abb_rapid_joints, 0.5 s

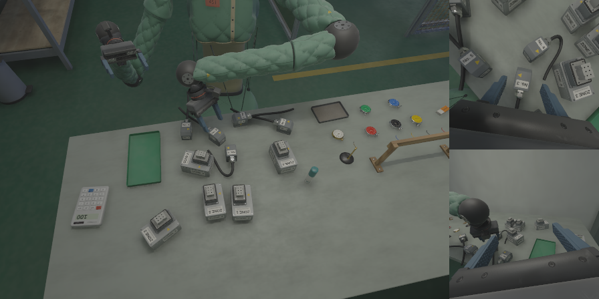R joints 13 29 17 141 -120 67 -12, 635 -321 268, 85 51 -10, 52 -84 17, 110. L joints 96 19 -100 106 74 -101 135, 732 -36 96, 31 35 -88, 75 -66 0, 68. Torso joints 560. Camera 1344 15 875, -53 -1 -85, 0 100 -1
T_ROB_R: MoveAbsJ [12.9,29.4,16.8,140.8,-120.5,67.2,-11.9], vmax, fine, tool0;
T_ROB_R: g_MoveTo 110.0;
T_ROB_L: MoveAbsJ [96.2,18.9,-99.6,106.1,73.5,-100.9,134.8], vmax, fine, tool0;
T_ROB_L: g_MoveTo 68.0;
Set_torso [560.5];

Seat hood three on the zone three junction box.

T_ROB_L: MoveAbsJ [94.5,19.9,-100.8,105.4,71.2,-99.4,133.9], vmax, fine, tool0;
